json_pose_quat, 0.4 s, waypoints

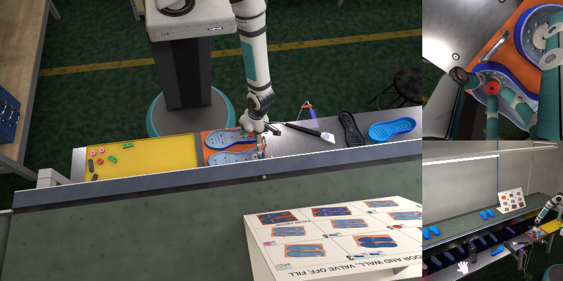R 478 233 43, 0 0 -100, -21 -98 0, 26, tips 0 -21 146, 105 -34 137, 12 17 146, -12 17 146, -98 -32 140. Base. Camera 962 6 1035, -43 6 -90, 14 99 0
{"arm": {"position": [0.478, 0.233, 0.043], "rotation": [0.000, 0.995, -0.104, 0.001], "gripper": 0.026, "thumb": [0.000, -0.021, 0.146], "index": [0.105, -0.034, 0.137], "middle": [0.012, 0.017, 0.146], "ring": [-0.012, 0.017, 0.146], "little": [-0.098, -0.032, 0.140]}, "base": [0.000, 0.000, 0.000]}

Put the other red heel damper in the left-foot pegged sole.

{"arm": {"position": [0.478, 0.194, 0.079], "rotation": [0.000, 0.998, -0.057, 0.001], "gripper": 0.033, "thumb": [0.000, -0.024, 0.146], "index": [0.110, -0.036, 0.133], "middle": [0.014, 0.020, 0.146], "ring": [-0.014, 0.019, 0.146], "little": [-0.111, -0.036, 0.131]}}
